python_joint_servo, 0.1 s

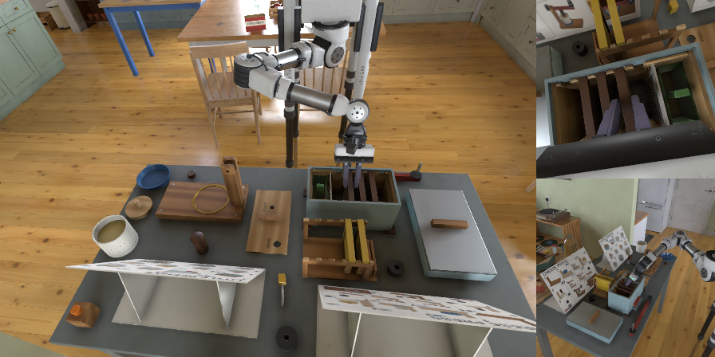R joints 51 99 -96 127 -114 74 82, 717 82 145, 46 0 -89, 1 -100 0, 22. Torso joints 674. Base. Camera 1344 -46 848, -66 -14 -74, -13 99 -8
arm.servo_j([0.888, 1.724, -1.678, 2.223, -1.996, 1.295, 1.425])
arm.gripper.move(0.022)
torso.move(0.674)
base.move(0.000, 0.000, 0.000)

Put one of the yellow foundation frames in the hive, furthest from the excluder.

arm.servo_j([0.864, 1.760, -1.609, 2.141, -1.902, 1.308, 1.350])
arm.gripper.move(0.025)
